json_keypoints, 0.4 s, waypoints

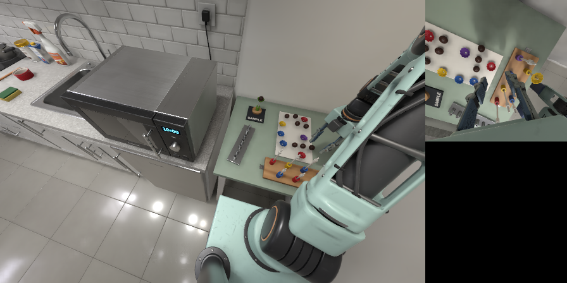R 445 -192 162, -1 -1 -100, -79 -62 1, 50. Camera -14 155 722, 51 15 -85, 29 -96 0
{"arm": {"points": [446.2, -191.0, 282.1, 472.4, -170.2, 161.6, 417.0, -213.7, 162.6]}}

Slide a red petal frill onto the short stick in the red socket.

{"arm": {"points": [463.5, -187.1, 187.4, 490.3, -165.3, 67.3, 435.7, -209.7, 67.6]}}
